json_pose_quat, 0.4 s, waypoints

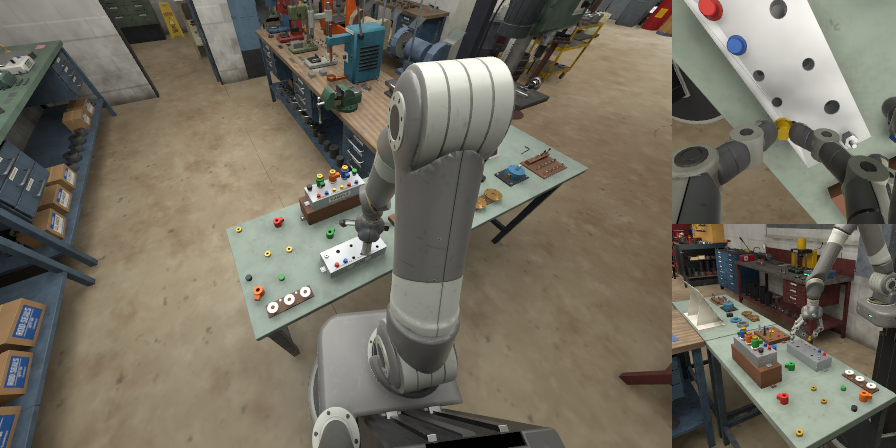R 450 -6 122, 4 -2 -100, 97 -23 5, 9, tips 0 -18 176, 30 94 176, 0 14 178, -30 95 176. Base. Camera 13 150 866, 59 -6 -81, -9 -100 0
{"arm": {"position": [0.450, -0.006, 0.122], "rotation": [0.020, 0.783, 0.622, 0.012], "gripper": 0.009, "thumb": [0.000, -0.018, 0.176], "index": [0.030, 0.094, 0.176], "middle": [0.000, 0.014, 0.178], "ring": [-0.030, 0.095, 0.176]}, "base": [0.000, 0.000, 0.000]}

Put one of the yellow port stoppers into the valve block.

{"arm": {"position": [0.432, 0.039, 0.100], "rotation": [0.017, 0.783, 0.622, 0.015], "gripper": 0.000, "thumb": [0.000, -0.007, 0.172], "middle": [0.000, -0.001, 0.171], "ring": [-0.030, 0.094, 0.176]}}
